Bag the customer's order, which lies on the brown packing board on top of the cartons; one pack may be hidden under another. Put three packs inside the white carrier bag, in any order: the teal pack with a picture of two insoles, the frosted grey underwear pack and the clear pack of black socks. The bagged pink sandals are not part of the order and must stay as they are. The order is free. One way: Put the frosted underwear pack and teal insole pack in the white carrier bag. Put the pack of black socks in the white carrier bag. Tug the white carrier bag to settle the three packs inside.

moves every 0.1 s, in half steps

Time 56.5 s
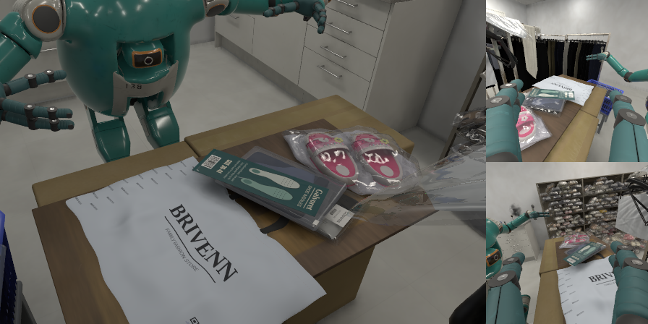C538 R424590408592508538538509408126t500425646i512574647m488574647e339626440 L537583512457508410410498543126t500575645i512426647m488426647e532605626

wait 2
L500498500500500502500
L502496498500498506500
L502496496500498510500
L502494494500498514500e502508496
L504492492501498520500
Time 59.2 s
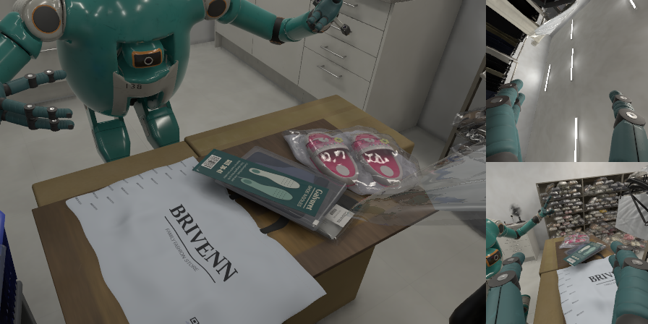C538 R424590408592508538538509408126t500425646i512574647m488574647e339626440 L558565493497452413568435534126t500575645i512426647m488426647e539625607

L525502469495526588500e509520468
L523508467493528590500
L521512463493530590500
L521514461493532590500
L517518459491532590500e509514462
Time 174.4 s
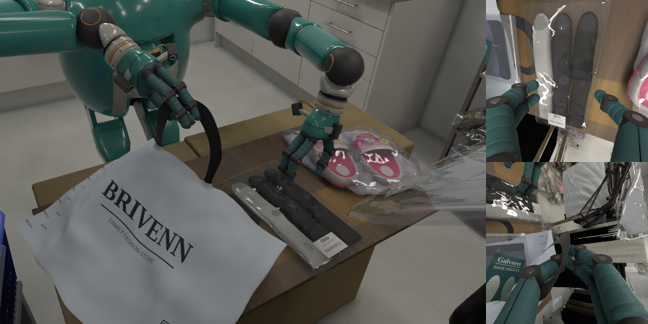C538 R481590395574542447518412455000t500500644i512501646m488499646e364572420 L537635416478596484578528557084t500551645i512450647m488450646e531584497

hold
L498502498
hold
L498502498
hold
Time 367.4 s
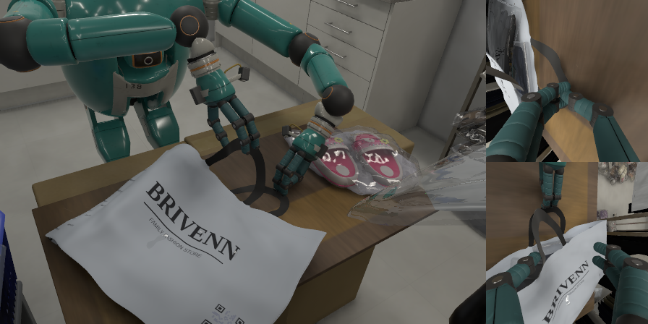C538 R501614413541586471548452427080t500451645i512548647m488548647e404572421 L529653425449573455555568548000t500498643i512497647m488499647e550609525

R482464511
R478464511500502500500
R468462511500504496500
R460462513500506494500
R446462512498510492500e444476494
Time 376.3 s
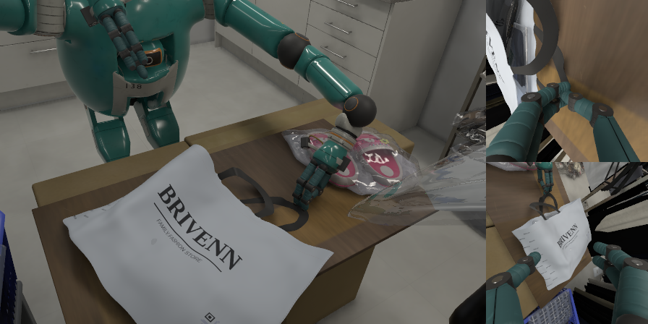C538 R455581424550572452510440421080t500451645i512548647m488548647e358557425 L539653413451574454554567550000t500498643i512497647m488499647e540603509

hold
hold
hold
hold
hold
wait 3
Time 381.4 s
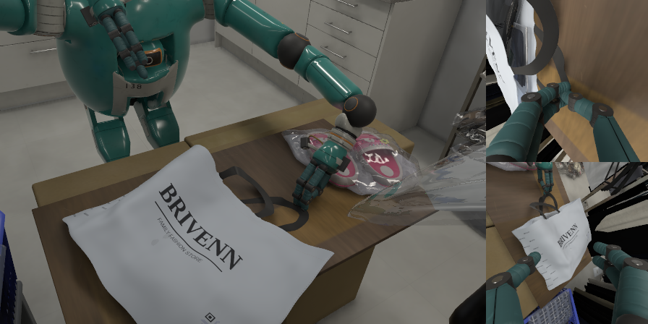C538 R455581424550572452510440421080t500451645i512548647m488548647e358557425 L539653413451574454554567550000t500498643i512497647m488499647e540603509

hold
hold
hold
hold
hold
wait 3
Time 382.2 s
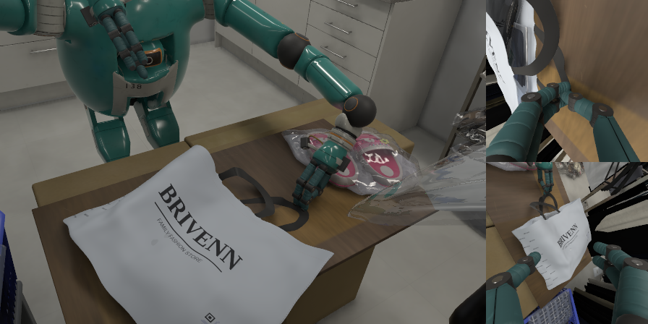C538 R455581424550572452510440421080t500451645i512548647m488548647e358557425 L539653413451574454554567550000t500498643i512497647m488499647e540603509

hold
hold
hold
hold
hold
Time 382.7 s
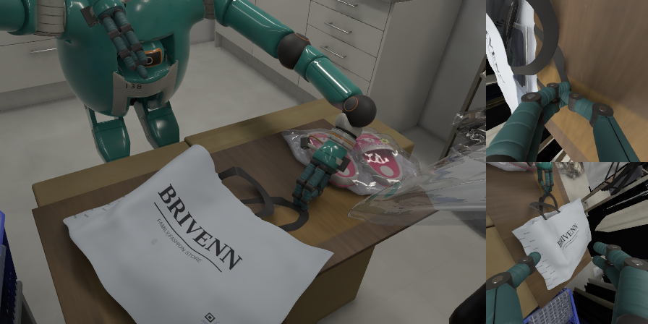C538 R455581424550572452510440421080t500451645i512548647m488548647e358557425 L539653413451574454554567550000t500498643i512497647m488499647e540603509

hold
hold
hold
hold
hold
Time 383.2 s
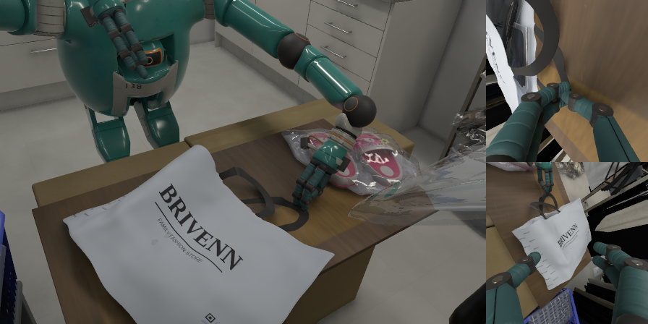C538 R455581424550572452510440421080t500451645i512548647m488548647e358557425 L539653413451574454554567550000t500498643i512497647m488499647e540603509

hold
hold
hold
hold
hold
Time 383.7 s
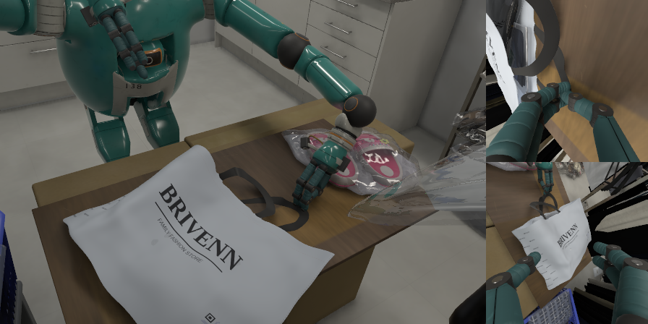C538 R455581424550572452510440421080t500451645i512548647m488548647e358557425 L539653413451574454554567550000t500498643i512497647m488499647e540603509

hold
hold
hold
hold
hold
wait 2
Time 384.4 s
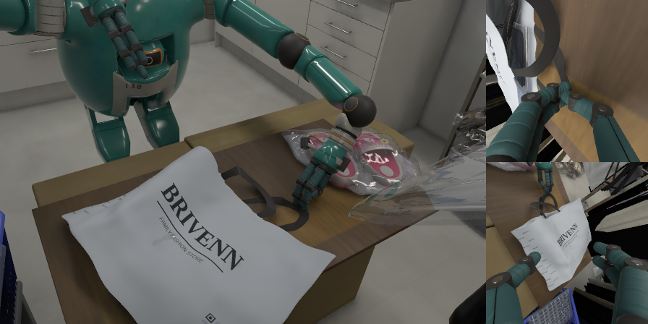C538 R455581424550572452510440421080t500451645i512548647m488548647e358557425 L539653413451574454554567550000t500498643i512497647m488499647e540603509

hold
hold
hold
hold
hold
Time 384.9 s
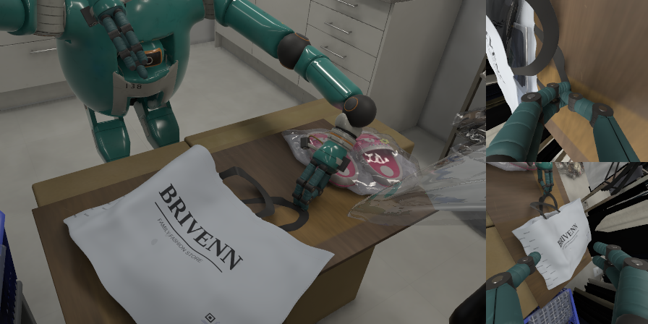C538 R455581424550572452510440421080t500451645i512548647m488548647e358557425 L539653413451574454554567550000t500498643i512497647m488499647e540603509

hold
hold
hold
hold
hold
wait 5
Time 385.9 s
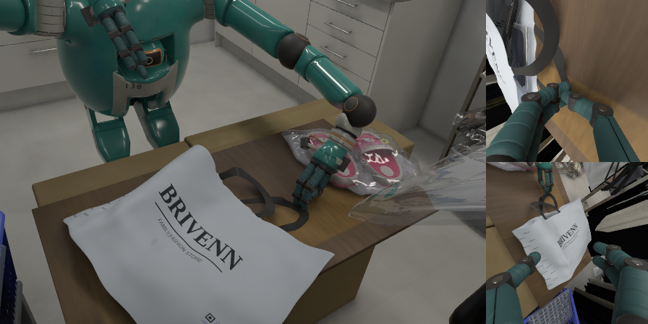C538 R455581424550572452510440421080t500451645i512548647m488548647e358557425 L539653413451574454554567550000t500498643i512497647m488499647e540603509

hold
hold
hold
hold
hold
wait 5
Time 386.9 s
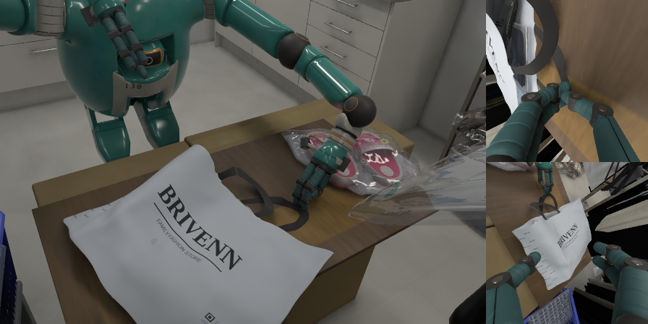C538 R455581424550572452510440421080t500451645i512548647m488548647e358557425 L539653413451574454554567550000t500498643i512497647m488499647e540603509

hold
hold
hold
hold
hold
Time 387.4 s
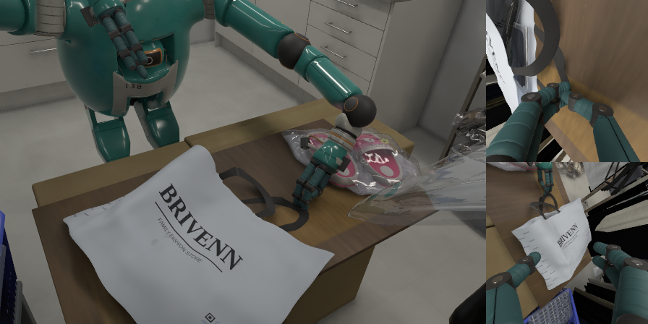C538 R455581424550572452510440421080t500451645i512548647m488548647e358557425 L539653413451574454554567550000t500498643i512497647m488499647e540603509

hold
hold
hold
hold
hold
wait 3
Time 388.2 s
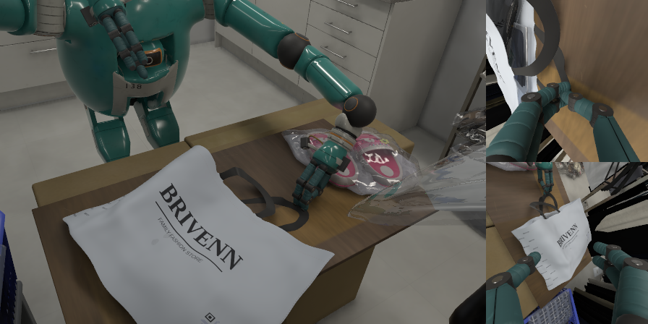C538 R455581424550572452510440421080t500451645i512548647m488548647e358557425 L539653413451574454554567550000t500498643i512497647m488499647e540603509

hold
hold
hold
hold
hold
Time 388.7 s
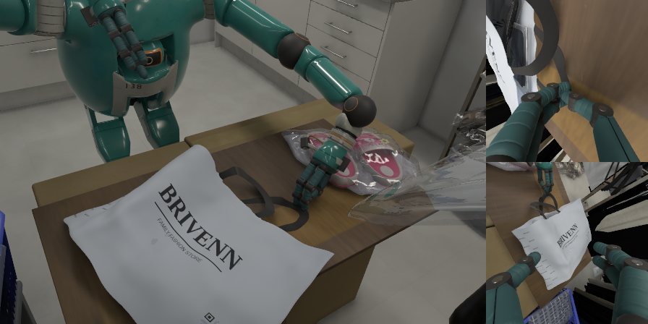C538 R455581424550572452510440421080t500451645i512548647m488548647e358557425 L539653413451574454554567550000t500498643i512497647m488499647e540603509

R502524494508512494500t500497500i500503500m500504500
R504546488516522488500t500489500i500512500m500512500
R504554486518526485500t500483500i500518500m500520500
R502552488518528483500t500480501i500518501m500519501
R504554488520528483500t500485500i500512500m500513500e496518496
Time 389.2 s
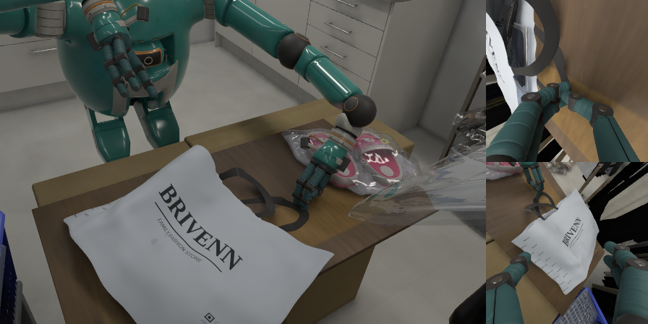C538 R455593421549573452485452413119t500431646i512567647m488568647e358562424 L539653413451574454554567550000t500498643i512497647m488499647e540603509

R504554488520526485500t500493500i500510499m500508499
R504552488520526485500t500494499
R502554488520526483500t500497499
R502554486518528483500i500501500
R502552486518528485500m500501500
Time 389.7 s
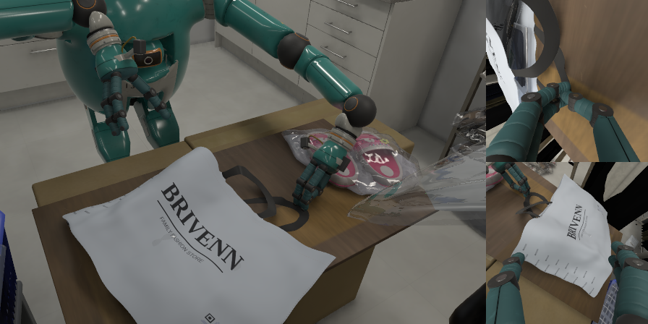C538 R456606418548574452460470413126t500425645i512574646m488573646e357569422 L539653413451574454554567550000t500498643i512497647m488499647e540603509

R504552488520526485500
R504554488520526485500
R502554488518526485500
R504554488516522486500
R502556492510516490500e500528498
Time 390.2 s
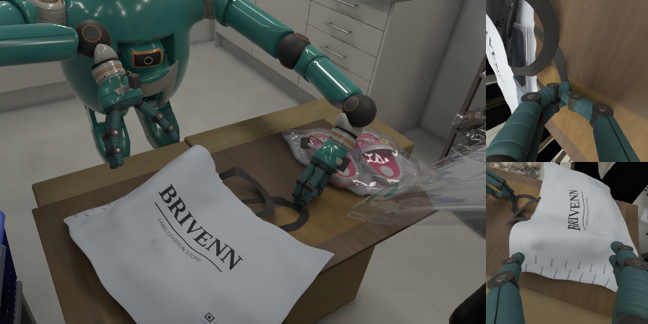C538 R456621415547575454437491422126t500425645i512574647m488574646e358577421 L539653413451574454554567550000t500498643i512497647m488499647e540603509

R500558496506508496500e500524498
R502560500e502528498
R502562500e504532498
R502562500
R500562500500502500500
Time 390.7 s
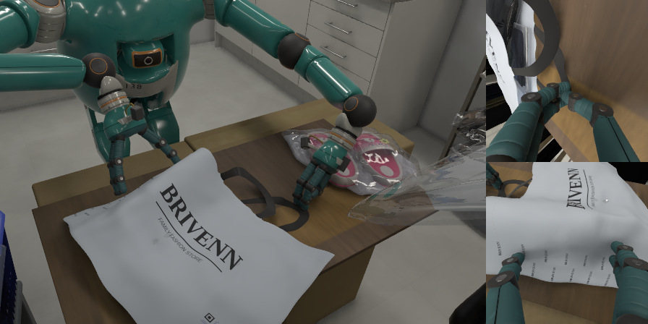C538 R456639415547576454434494425126t500425645i512574647m488574646e358585420 L539653413451574454554567550000t500498643i512497647m488499647e540603509

R500552500
R500544500
R500536500
R500530500
R498526500
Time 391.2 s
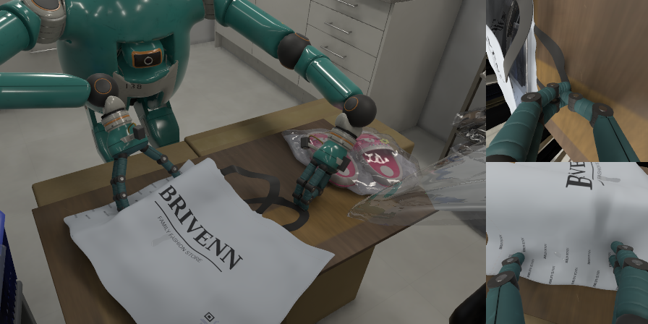C538 R456649415547575454434495425126t500425645i512574647m488574646e359593421 L539653413451574454554567550000t500498643i512497647m488499647e540603509

R498526502
R500516502
hold
R500506500
hold
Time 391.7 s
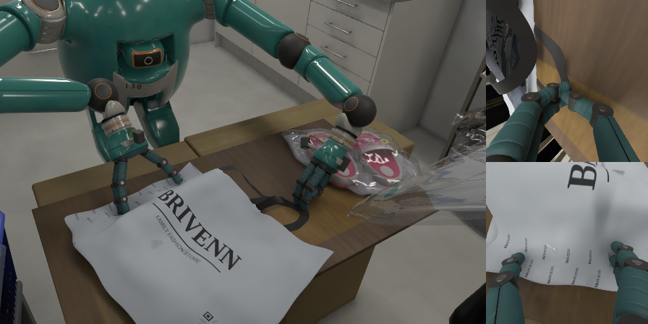C538 R456652415547575454434495425126t500425645i512574647m488574646e359594421 L539653413451574454554567550000t500498643i512497647m488499647e540603509

hold
Rt500500501
hold
hold
hold
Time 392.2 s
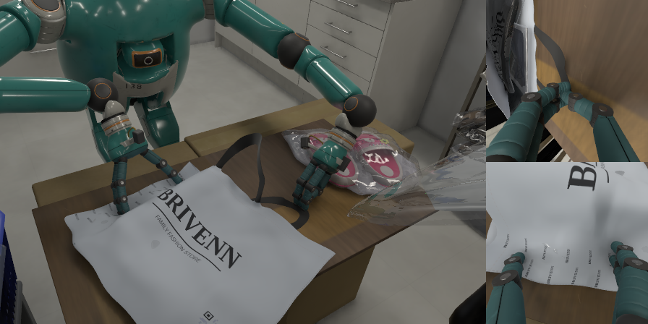C538 R456651416547575454434495425126t500425646i512574647m488574646e358594421 L539653413451574454554567550000t500498643i512497647m488499647e540603509

hold
hold
Rt500500499
Rm500499501
hold
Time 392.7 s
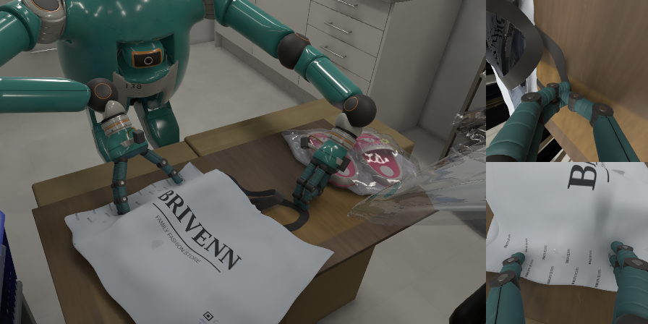C538 R456652416547575454434495425126t500425645i512574647m488575646e358594421 L539653413451574454554567550000t500498643i512497647m488499647e540603509

hold
hold
hold
hold
hold
hold
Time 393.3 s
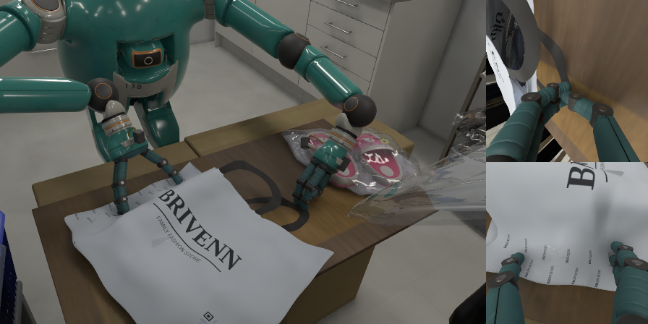C538 R456651416547575453434495425126t500425645i512574647m488574647e359594421 L539653413451574454554567550000t500498643i512497647m488499647e540603509

hold
hold
Rm500498500
hold
Rt500501501
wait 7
Rm500499501
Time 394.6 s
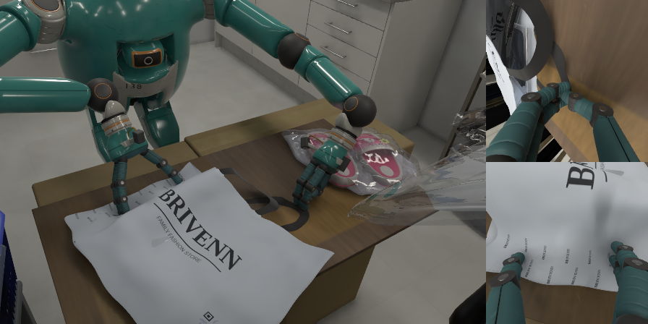C538 R456651416547575454434495425126t500425646i512574647m488574646e359594421 L539653413451574454554567550000t500498643i512497647m488499647e540603509

hold
hold
Rt500501500
hold
hold
hold
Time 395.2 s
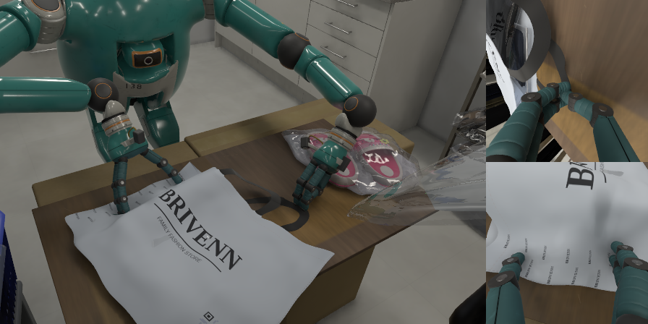C538 R456651416547575454434495425126t500425645i512574647m488574647e359594421 L539653413451574454554567550000t500498643i512497647m488499647e540603509

Rm500499500
hold
hold
hold
hold
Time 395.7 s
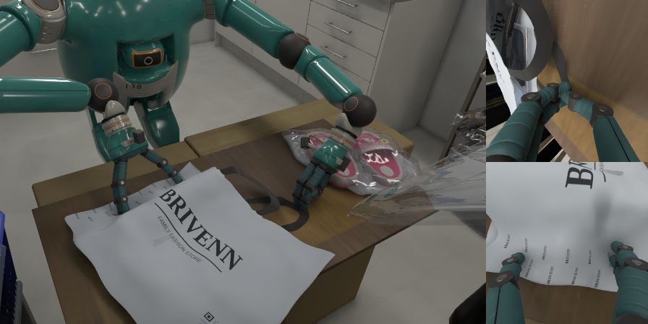C538 R456652416547575454434495425126t500425645i512574647m488574646e359594421 L539653413451574454554567550000t500498643i512497647m488499647e540603509

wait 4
R498506506
R496508512
R497508518
R497508520
R495508522m500498501
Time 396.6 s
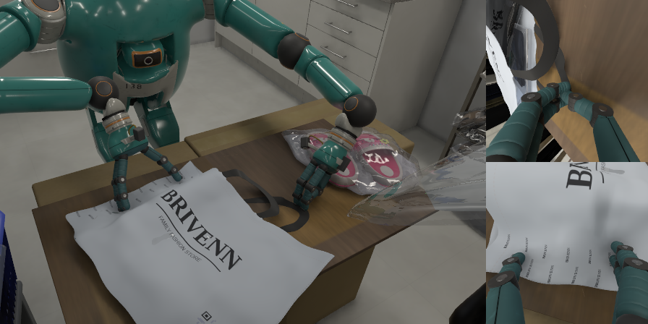C538 R456652418547575453434495425126t500426645i512574647m488574646e359595421 L539653413451574454554567550000t500498643i512497647m488499647e540603509

R495506524
R495506522e508500498
R495508522
R495508522t500499500
R495508520
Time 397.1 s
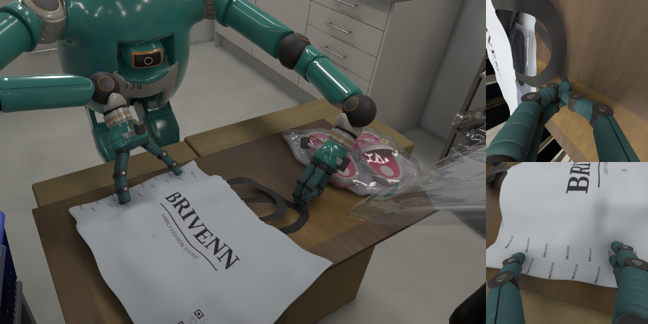C538 R455651424547575453434495425126t500426646i512574647m488574647e360596420 L539653413451574454554567550000t500498643i512497647m488499647e540603509

R496508514
hold
hold
hold
hold
hold
hold
hold
hold
hold
hold
hold
hold
Rm500498501
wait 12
Rt500499499
hold
Rm500499500
hold
hold
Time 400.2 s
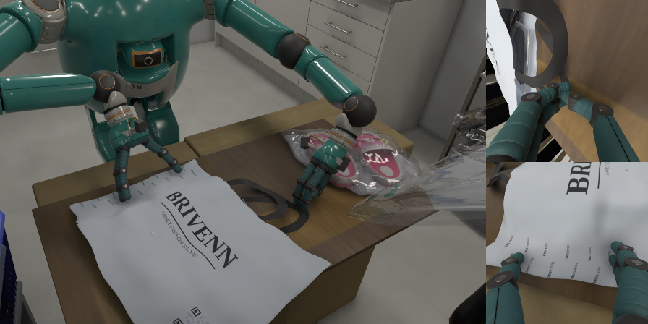C538 R455652425547575453434495425126t500424645i512574647m488574646e361597420 L539653413451574454554567550000t500498643i512497647m488499647e540603509

hold
hold
Rt500500501
Rm500499501
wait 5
Rt500500499
hold
hold
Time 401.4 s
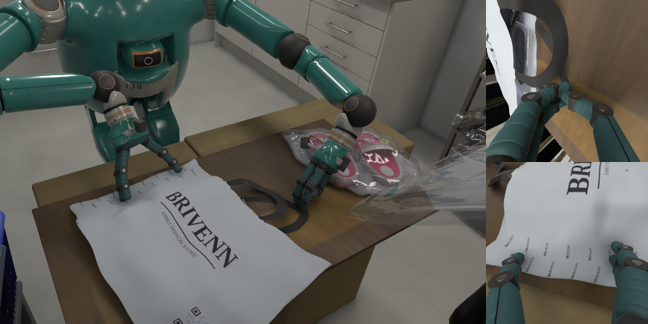C538 R455651426547575453434495425126t500424645i512574647m488574647e361597420 L539653413451574454554567550000t500498643i512497647m488499647e540603509

Rt500501500
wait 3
Rm500498500
Rt500501501
R496498500 L504496502t500492496i500510495m500510495
R498482500 L510480504t500526510i500479506m500478506
R500464500 L512464504t500561508i500448505m500443504
R500454498m500501500 L510456506t500573503i500439502m500432501
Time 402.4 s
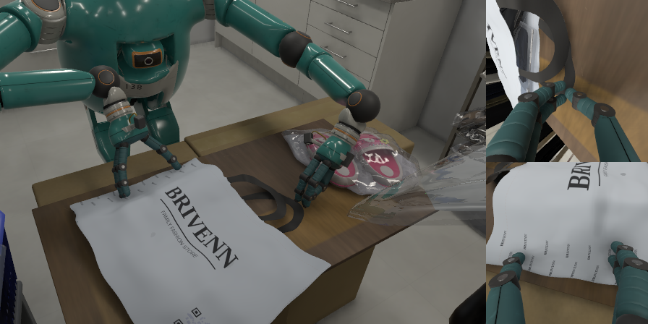C538 R455648426547575454434495425126t500425646i512574647m488573647e361594420 L541649414451574454554567551018t500516651i512481652m488482652e541601509

R498448496 L510452508t500555496i500452497m500447496
R500440494t500499500 L512454516502498500500t500548488i500468493m500470493
R498430492e488448500 L511442518t500537485
R494422492e488442504 L505424518t500516493
R490420492498498498500 L499420524498498500500t500499501
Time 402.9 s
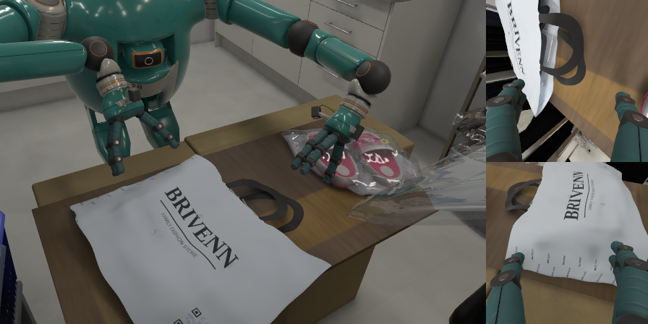C538 R454630424546575454434495425126t500424646i512574647m488574647e358582420 L543632417451574454554567551126t500585640i512427647m488427647e546595513

R486424488498498496500 L497428534498494502500t500491504
R482428485496500496500 L495440548496488504500t500492504e544484575
R477432483494500494500 L490444562494484504500
R473434483492500492500 L484450573494480504500t500498501
R471434483492500492500 L480450575492480506500
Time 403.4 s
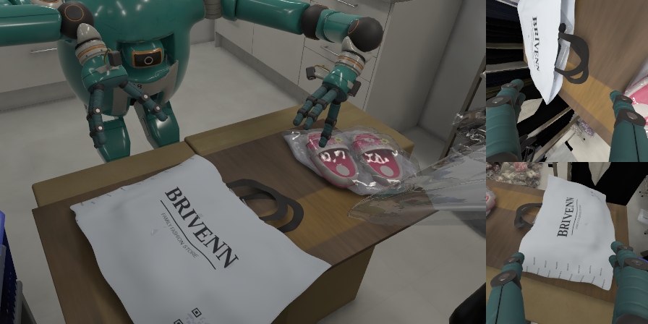C538 R449612420550572451434494425126t500424646i512574647m488574647e348571425 L542616429455572447547569554126t500576645i512426647m488426647e557590535

R471434483492500492500 L480450575492480506500
R473436483492500490500 L482450575492480506500
R480450487494500492500 L482450575492480506500e511462600
R490476492e484488514 L482450575492480506500e503450600
Re496492504 L486462558496484506500
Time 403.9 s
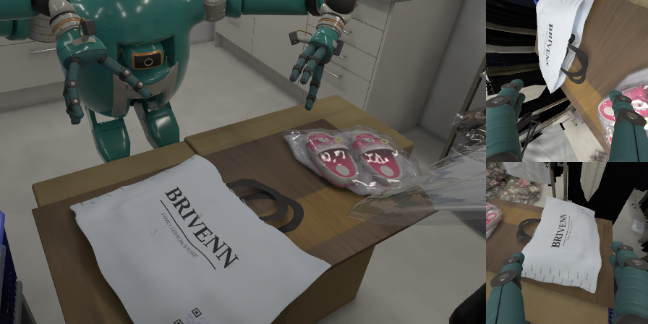C538 R442597416555564447434494425126t500424646i512574647m488574647e338565432 L537601451465565433531576558126t500575645i512426647m488426647e562581563

L495480526
L498502504
R500502498
hold
hold
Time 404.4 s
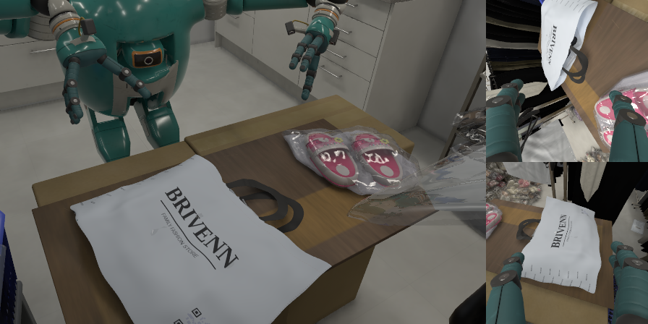C538 R442597416555564446434494425126t500424646i512574647m488574647e337565433 L537599455466565431528576558126t500575645i512426647m488426647e561578567

hold
R498500500
hold
hold
hold
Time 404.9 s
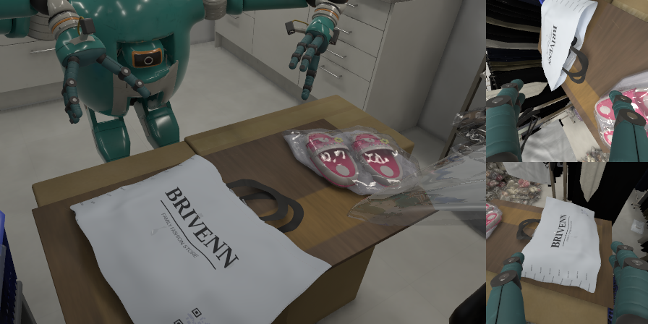C538 R442596416555564446434494425126t500424646i512574647m488574647e337565433 L537599455466565431528576558126t500575645i512426647m488426647e561578567

hold
hold
hold
hold
hold
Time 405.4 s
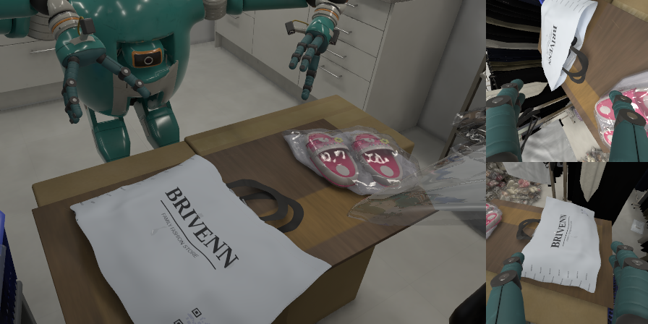C538 R442596416555564446434494425126t500424646i512574647m488574647e337565433 L537599455466565431528576558126t500575645i512426647m488426647e561578567

hold
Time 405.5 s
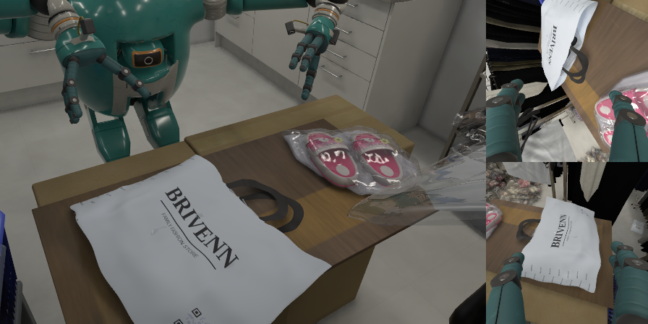C538 R442596416555564446434494425126t500424646i512574647m488574647e337565433 L537599455466565431528576558126t500575645i512426647m488426647e561578567

hold
hold
hold
hold
hold
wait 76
done
